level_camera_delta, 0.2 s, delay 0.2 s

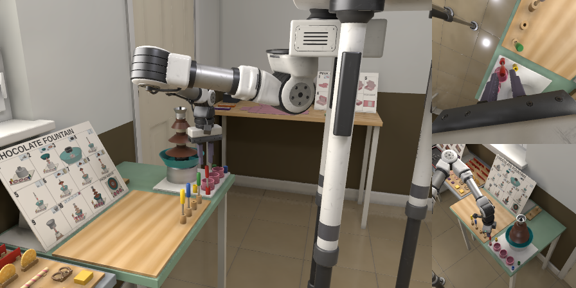R -36 416 1174, 2 100 0, -93 2 -37, 25. Base. Camera 562, 0 29 96, 100 0 0

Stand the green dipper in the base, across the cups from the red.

R478487450495504501507 B500500500
